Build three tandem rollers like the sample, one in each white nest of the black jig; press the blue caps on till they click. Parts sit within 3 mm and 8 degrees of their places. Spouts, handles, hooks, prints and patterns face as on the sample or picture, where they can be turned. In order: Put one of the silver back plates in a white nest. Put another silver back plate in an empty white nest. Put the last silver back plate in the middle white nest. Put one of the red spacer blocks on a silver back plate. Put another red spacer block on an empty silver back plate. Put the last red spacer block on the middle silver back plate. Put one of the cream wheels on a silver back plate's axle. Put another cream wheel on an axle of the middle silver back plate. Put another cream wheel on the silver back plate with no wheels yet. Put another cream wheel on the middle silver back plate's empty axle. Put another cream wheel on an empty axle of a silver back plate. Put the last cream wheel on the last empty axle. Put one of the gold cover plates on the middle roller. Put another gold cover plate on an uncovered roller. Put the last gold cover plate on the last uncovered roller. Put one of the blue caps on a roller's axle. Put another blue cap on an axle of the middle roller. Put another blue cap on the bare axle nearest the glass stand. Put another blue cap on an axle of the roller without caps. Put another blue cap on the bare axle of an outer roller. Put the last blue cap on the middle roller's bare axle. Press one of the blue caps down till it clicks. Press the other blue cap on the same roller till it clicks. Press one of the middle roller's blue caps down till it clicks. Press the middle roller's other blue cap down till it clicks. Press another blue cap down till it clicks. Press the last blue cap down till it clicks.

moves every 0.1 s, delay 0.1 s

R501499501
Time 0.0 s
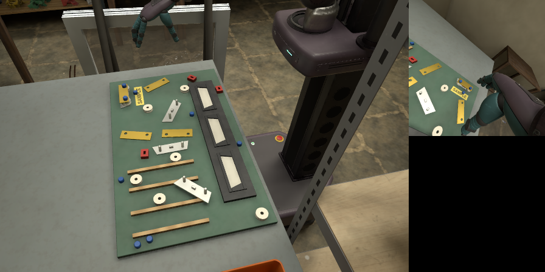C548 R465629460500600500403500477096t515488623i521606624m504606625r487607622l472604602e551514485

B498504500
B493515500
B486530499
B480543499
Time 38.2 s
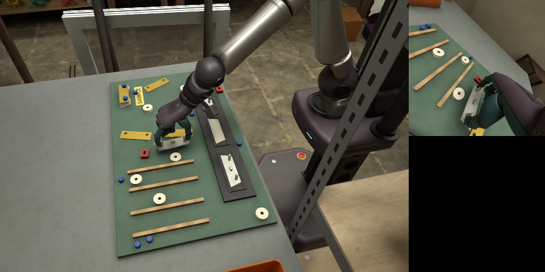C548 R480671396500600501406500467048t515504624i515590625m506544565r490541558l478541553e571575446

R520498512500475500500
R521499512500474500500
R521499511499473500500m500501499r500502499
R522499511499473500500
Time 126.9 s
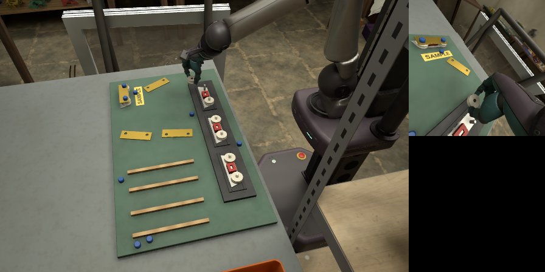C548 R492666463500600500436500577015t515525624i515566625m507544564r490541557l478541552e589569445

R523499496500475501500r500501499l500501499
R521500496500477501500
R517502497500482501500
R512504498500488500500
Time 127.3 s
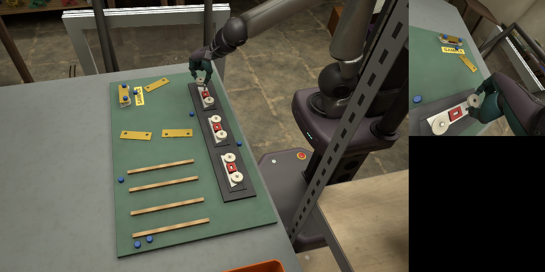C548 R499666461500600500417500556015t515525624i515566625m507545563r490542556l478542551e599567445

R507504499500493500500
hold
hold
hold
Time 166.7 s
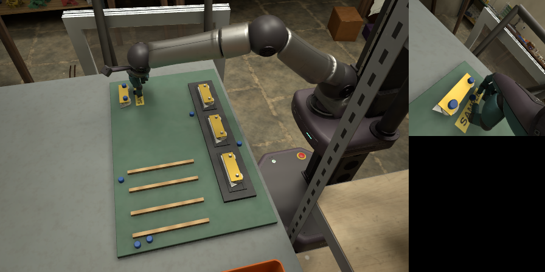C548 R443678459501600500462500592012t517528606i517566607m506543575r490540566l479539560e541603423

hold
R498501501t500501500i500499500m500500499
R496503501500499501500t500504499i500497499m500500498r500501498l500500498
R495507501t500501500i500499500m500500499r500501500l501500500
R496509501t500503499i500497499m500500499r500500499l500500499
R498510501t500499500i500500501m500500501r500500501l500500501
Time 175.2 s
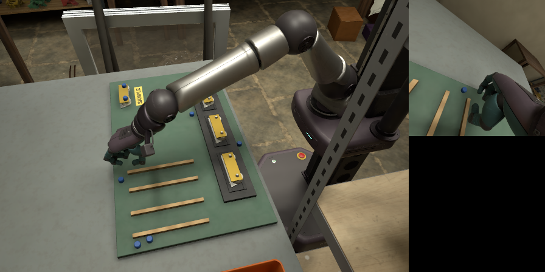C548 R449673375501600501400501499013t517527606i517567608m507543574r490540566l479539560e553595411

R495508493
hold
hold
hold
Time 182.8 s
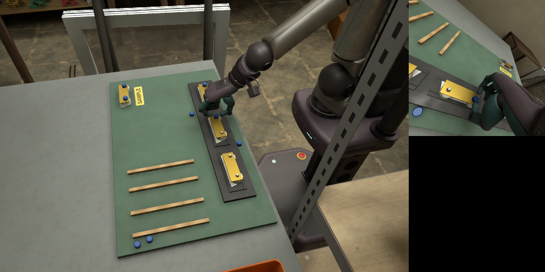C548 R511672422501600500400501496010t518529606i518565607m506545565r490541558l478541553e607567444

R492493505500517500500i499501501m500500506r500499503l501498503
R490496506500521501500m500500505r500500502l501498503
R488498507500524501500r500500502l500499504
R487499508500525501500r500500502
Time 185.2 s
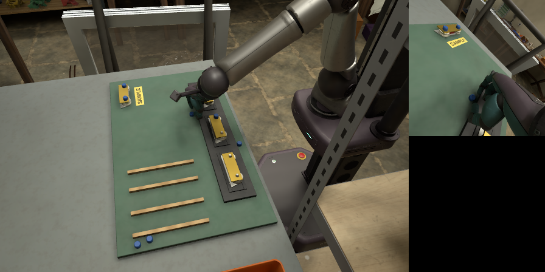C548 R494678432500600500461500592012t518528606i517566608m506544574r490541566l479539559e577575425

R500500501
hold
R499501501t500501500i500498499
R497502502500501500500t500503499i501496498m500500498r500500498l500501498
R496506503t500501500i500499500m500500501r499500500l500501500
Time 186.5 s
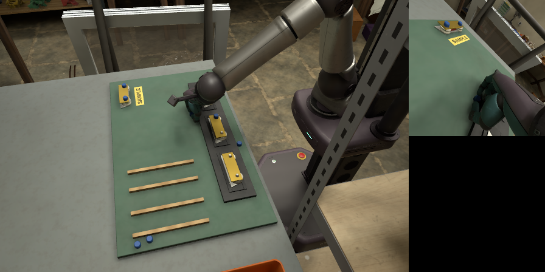C548 R492683433500600501461500592007t518531606i518563607m506543574r490541566l479539559e574577424

R501500501
Rt499504500i500496501
R501501501
Rt500504500i501495500
Rt500499499i500499499
Rt500501498i500497498m500500498r500500499l500500499
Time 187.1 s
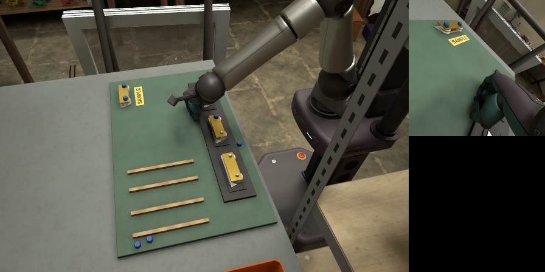C548 R492682433500600501461499592004t517533607i518562608m506543574r490541566l479539559e574577424

Rt500502498m500500497r500500497l500500497
Rm500500497
R501499500m500500497r500500497
R501496500m500500497r500500497l500500498
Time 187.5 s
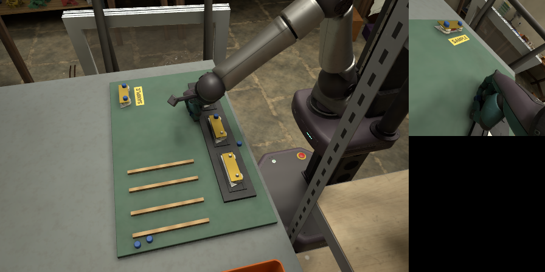C548 R492683433500600501461499592004t518533606i518561607m506544572r490541563l479539557e574577424

R501490500m500500497l500500498
R501483501m500500497r500500497l500501498
R503473503
R506466505499498500500i500497499m500500497r500501498l500501498
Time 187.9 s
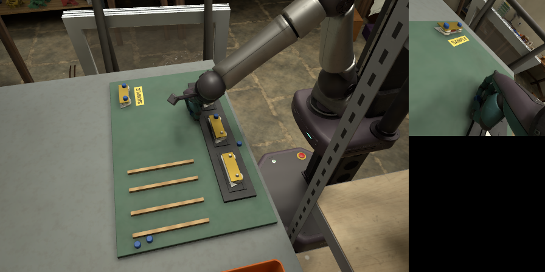C548 R492680433500600501461499592004t518533606i518561607m507544568r490540560l479540555e575576424

R514468512499495500500
R524474520499492500500
R534485528500489500500
R539493531500488500500
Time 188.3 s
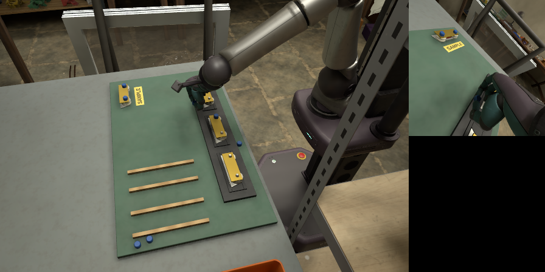C548 R495671435500600500458500591003t518533606i518560607m507544565r490541559l478541553e583572429

R534501527500490500500
R526505520500492500500
R515506512
hold
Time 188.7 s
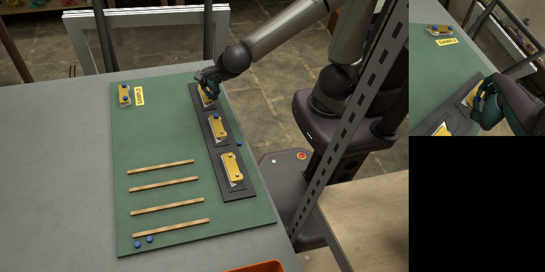C548 R506670444500600500447500585003t518533606i518560607m507544565r490541558l478541553e595568437

hold
hold
hold
R500501500
R499502499
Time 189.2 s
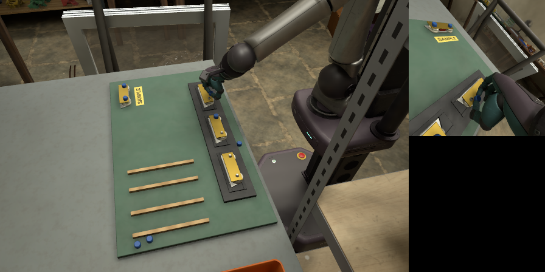C548 R508671445500600500446500584003t518533606i518560607m507544565r490541558l478541553e596568438

R498504499
R497504498
R497504499
R498503499
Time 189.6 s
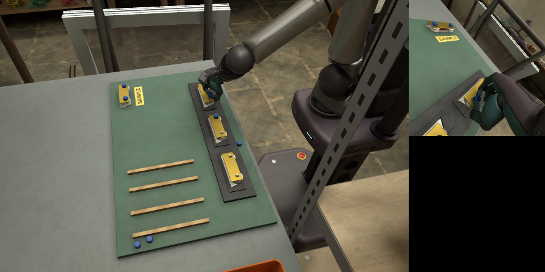C548 R507672445500600500446500584003t518533606i518560607m507544565r490541558l478541553e595568437

R499503500
hold
R501502501
R501502501
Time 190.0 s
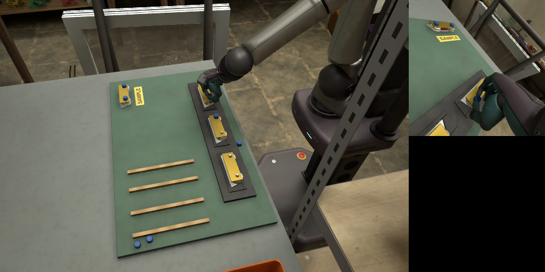C548 R507673444500600500446500584003t518533606i518560607m507544565r490541558l478541553e594569436

R501503501
R501503501
hold
hold
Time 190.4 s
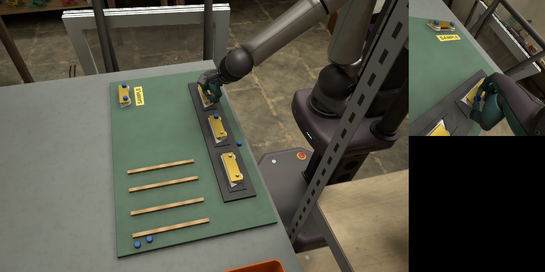C548 R507674444500600500446500584003t518533606i518560607m507544565r490541558l478541553e593569436

Rt501502500m500501500r499501500
Rt501501500i500498500m500501501l500500501
Rm500500502r500500501
hold
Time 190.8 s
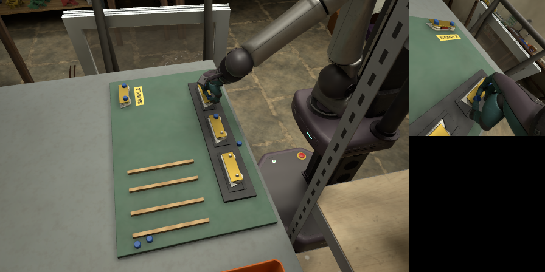C548 R507674444500600500446500584004t518533606i518560607m507544566r490542559l478541553e593569436

hold
Rt500501500i500499500m500500499
R500499500t500499500i500501500m500501499r499501499
R500497500t500496501i500503499
R500495500t500494501i500505499
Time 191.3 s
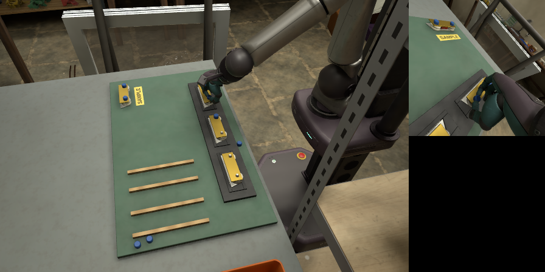C548 R507674444500600500446500584005t518532606i518561608m507544566r490542559l478541554e593569436

R500490498
R499486494500499501500t499498499m500499503r500500502l500500502
R494485482499497501500t499500499i499501501m500499505l501498503
R489488468499494501500m500500506r501497504
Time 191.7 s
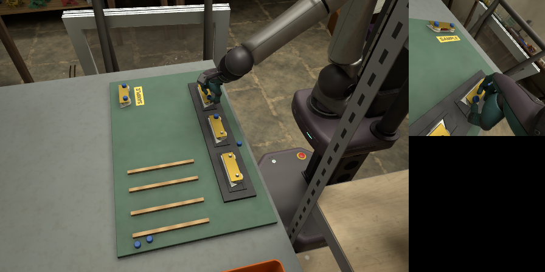C548 R506672444500600500446500584013t518527607i518566607m507544566r489542559l478541554e594568437

R484493452499492502500m500500505r500498504l501499503
R480497440498490502500r500498503
R478499434498489503500m500500502r500500502
R477500431498488503500r500500502l500500502
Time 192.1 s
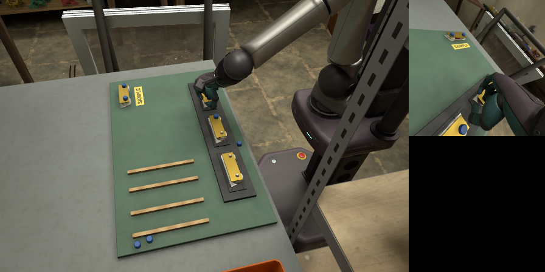C548 R502669431498600499440500580012t517527606i517566608m507544573r490540564l479539558e592569434

R477500431497488503500
R477500431497488503500
R477499431497488503500
R476499431497489502500
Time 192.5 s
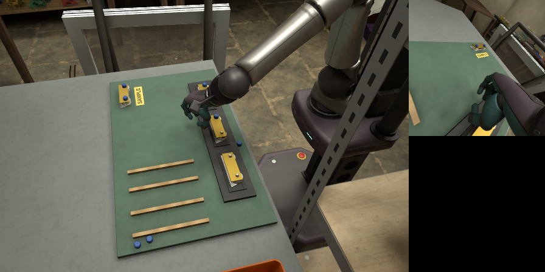C548 R495669412496600497431500572012t517527606i517566608m507544574r490540566l478539560e586572427

R476499430497489502500
R476499430497488502500e474517476
R477499431496488503500
R477499432496488503500
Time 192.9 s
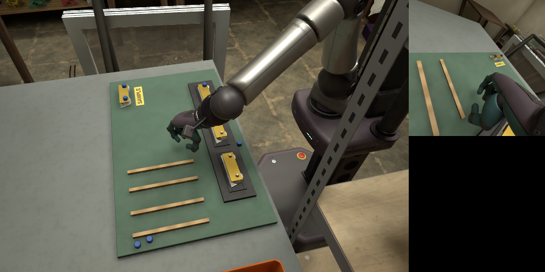C548 R486669386495600493421500562013t517527606i517566608m507544574r490540566l478539560e578577419

R476500432496488503500
R476500431497488502500
R476500431497488502500
R477499431496489502500
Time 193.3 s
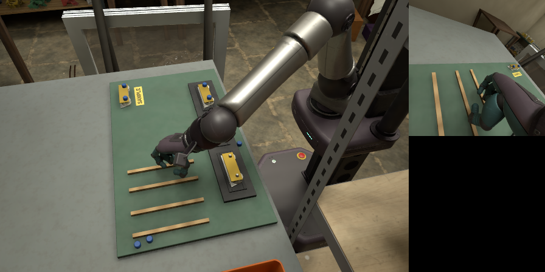C548 R478669364493599489414500551013t517527606i517566608m507544574r490540566l478539560e570583411

R477500431496489502500
R476502432496489502500
R477511435496489502500
R479521440496489502500
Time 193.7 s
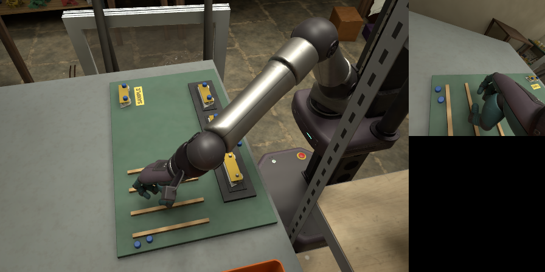C548 R470669341493599485408500540013t517527606i517566608m507544574r490540566l478539560e562595401

R484526453497492501500
R489524466498494501500
R493516482
hold
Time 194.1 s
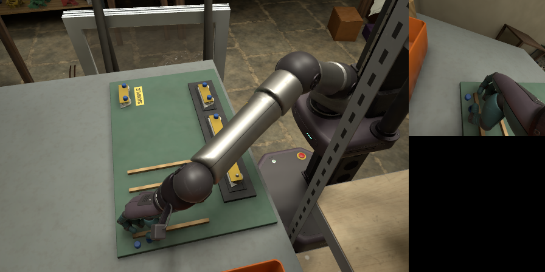C548 R464677324494598481405500531013t517527606i517566608m507544574r490540566l478539560e555609392

hold
hold
hold
R499500500499500500500t500502500
R497502499t500503499i500497499m500500499r500500499l500500499
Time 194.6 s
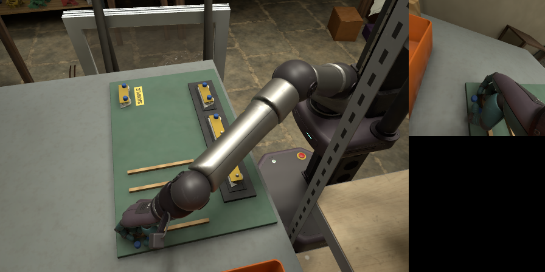C548 R463679322494598481404500529013t517527606i517566608m507544574r490540566l478539560e554612391

R496506499t500503500i500497500m500500501r500500501l501500500
R497509500i500497499m499500500r500501500l501500499
R499509501i500499500m500500501r500500501l501500500
R500507501t500501499i500498499m500500499r500500499
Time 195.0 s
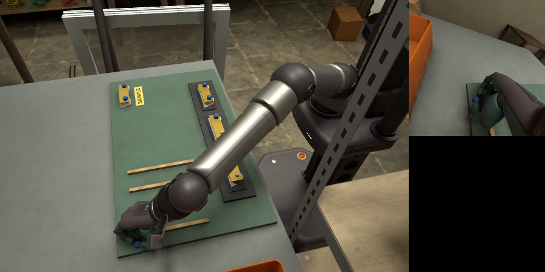C548 R462680321494598480404500529008t517530606i518564608m506544574r490540566l479539559e553614390

Rt500499500i500500501m500500501r500500501
Rt500500501
Rt500500501m500500501
Ri500500499
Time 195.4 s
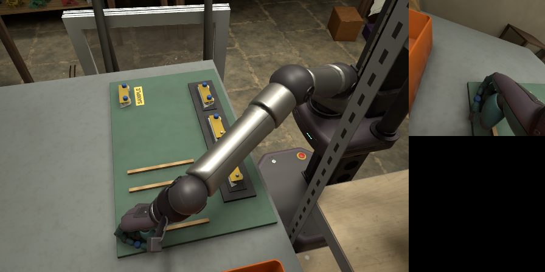C548 R462682321494598480404500529008t517530607i518563608m506544575r490540566l479539559e553615390

Ri500500499
hold
Rt500505499i500495500
R501500501t500505500
hold
Rt500499499i500499499r500500499
Rt501501498i501497498m500500497r500500497l500501498
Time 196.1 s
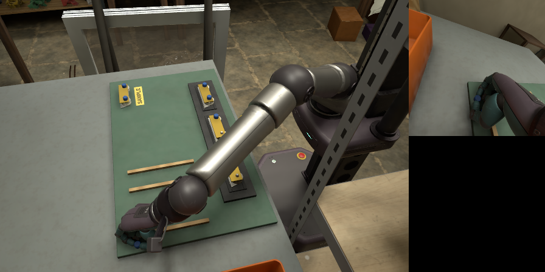C548 R462682321494598480404500529003t517533607i518561608m506544575r490540567l479539559e553615390

Rl500500497
R500498501t501503499m500500497r500500497
R500496501t500503499i500497499m500500497r500500497l500500498
R502491503m500500497r500500497l501501498
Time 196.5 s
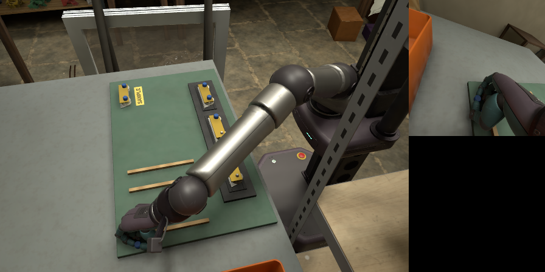C548 R462683321494598480404500529004t518533606i519560607m506544572r490540564l479539557e553615390

R504485505m500500497r500500497l501501498
R511476512499497501500t500503499m500500497l500501498
R520468522500495501500e513456526
R531468535500492500500m500500497r500501498l500501499e521441538
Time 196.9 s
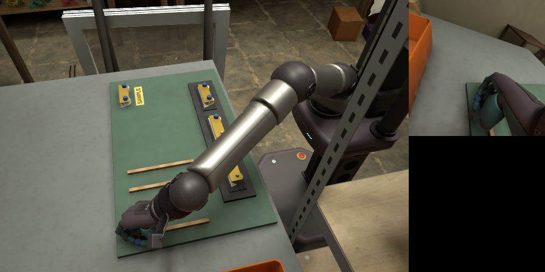C548 R463679322494598480404500529004t518533606i518560607m507544568r490540560l479540554e554612391

R541475546500489500500
R548486553500487500500
R552494557500486500500
R554498558500486500500
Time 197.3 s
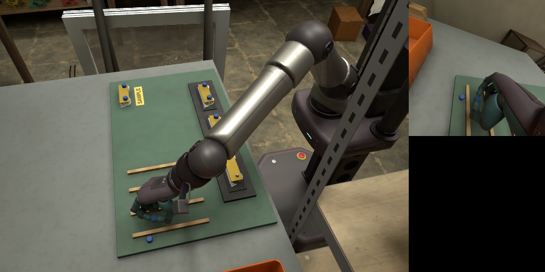C548 R474671334495598479402499519004t518533606i518560607m507544565r490541559l479541553e562592404

R554500559500487499500
R554500559500487499500
R553501559501487499500
R553500558501486499500
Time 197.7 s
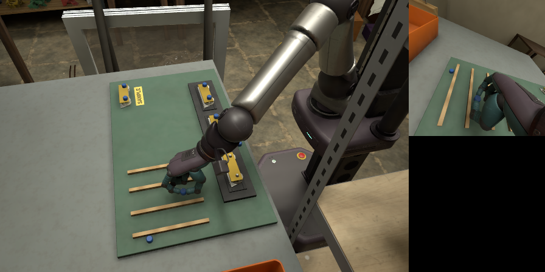C548 R490670352498598478400499504004t518533606i518560607m507544565r490541559l479541553e575577420

R553500558501486500500
R552500557500486500500
R550500554500487500500
R542500547500489500500
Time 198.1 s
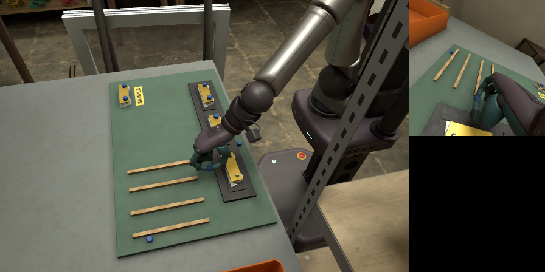C548 R507670371502598479401499489004t518533606i518560607m507544565r490541559l479541553e589569434

R532500535501492500500
R521500523501495500500
hold
hold
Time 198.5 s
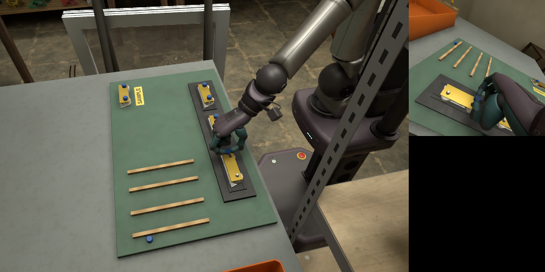C548 R519670383503598479402499479003t518533606i518560607m507544565r490541559l479541553e601567443

R501500502500499499500
hold
hold
hold
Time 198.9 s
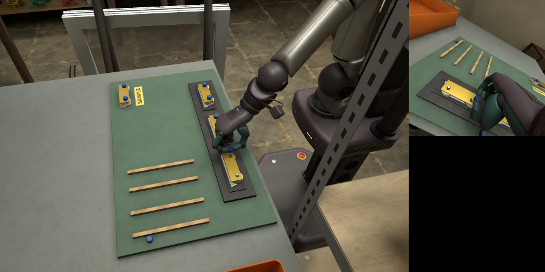C548 R520670384504598479403500477003t518533606i518560607m507544565r490541559l479541553e602567443

hold
R501500500
R501501499
R502503498
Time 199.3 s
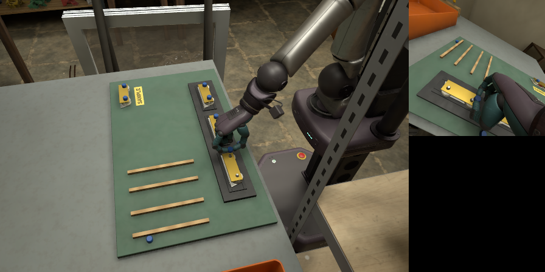C548 R520671384505598480403500477003t518533606i518560607m507544565r490541559l479541553e602567443

R502504497
R502505496
R501504497
R501503498
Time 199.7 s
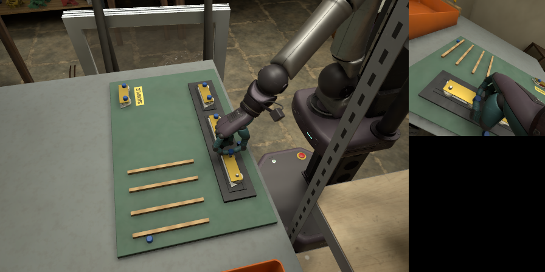C548 R520672383505598480403500477003t518533606i518560607m507544565r490541559l479541553e601567443

R501502499
R500502500
R500503501
R500503501
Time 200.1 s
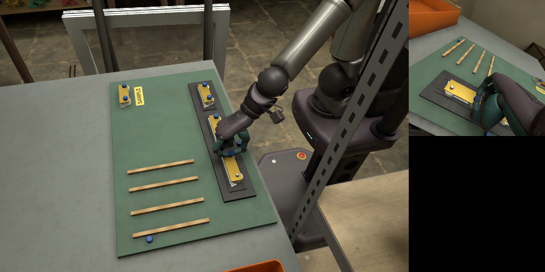C548 R520673382505598480403500477003t518533606i518560607m507544565r490541559l479541553e600567442

R501503501
R501502501
R501502501
hold
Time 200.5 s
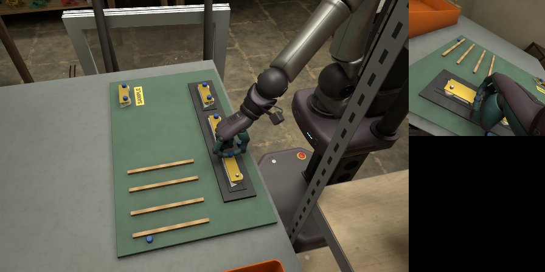C548 R520674382505598480403500477003t518533606i518560608m507544565r490541559l479541553e599567442

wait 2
Rt500502499r500501499
R501498501t500501500i500499500r500501500
R501496501t500499500i500501500r500499500
R500494500t500496500i500503500r500499500
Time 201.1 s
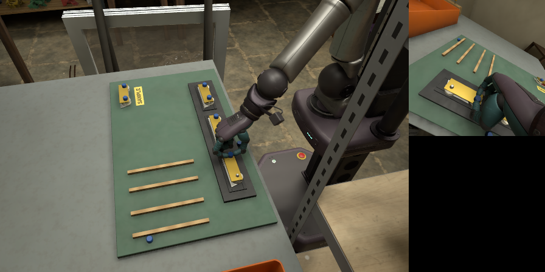C548 R520674382505598480403500477003t517533606i518560608m507544565r490541558l479541553e599567442

R499490499t500495500i500505500
R496487496
R489487488501500500500i499503500m500500504r500500502l500499502
R480489478503500501500t500499500m500500506l500498503
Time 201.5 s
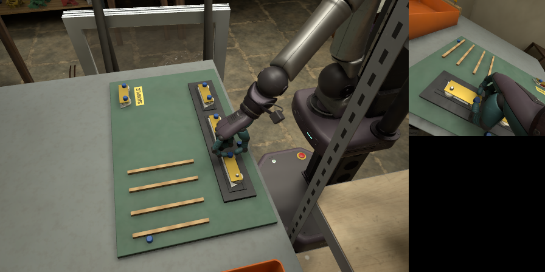C548 R520672382505598480403500477011t517528606i518565608m507544565r491541559l479541553e600567442

R470493466504500501500m500500506r499501504
R462496457505501501500m500500505r499500504l501498503
R456498452505501501500
R454499449505501501500m500500502r500500502l500500502e449519467
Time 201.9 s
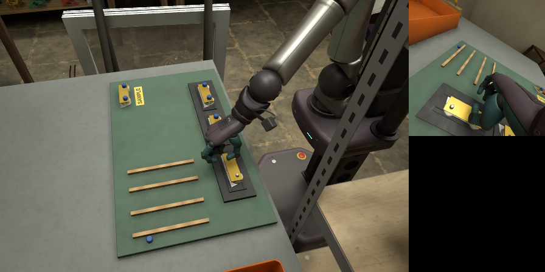C548 R514669375504598482403500477012t517528606i517566608m507544571r490541562l478539556e592569438

R454499448505500502500r500500502e450522466
R454499448505500502500m500500501l500501501
R455499448505500502500l500500501
R454499449505500502500r500500501
